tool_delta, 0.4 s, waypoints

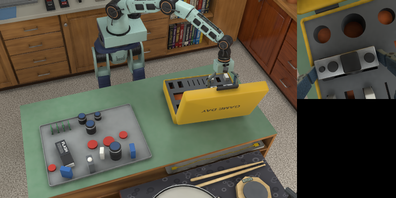R 436 1333 1289, 7 96 -27, -98 2 -20, 138. Base. Camera 2294, 2 74 67, 100 -2 0

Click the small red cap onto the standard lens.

R510501463499500500500
